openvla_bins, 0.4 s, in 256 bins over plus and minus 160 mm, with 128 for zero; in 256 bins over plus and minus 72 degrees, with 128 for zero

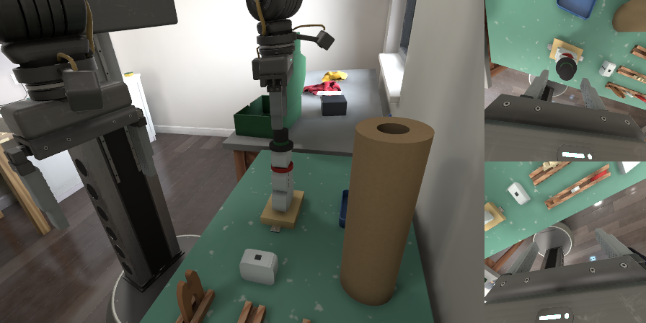R -168 34 332, 10 87 48, -57 44 -69, 110. L 76 -91 536, 11 87 48, -25 49 -83, 62. Base. Camera 422, -10 -87 -48

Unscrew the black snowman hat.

128 128 128 128 128 128 255 129 140 135 128 129 129 144 128 128 128
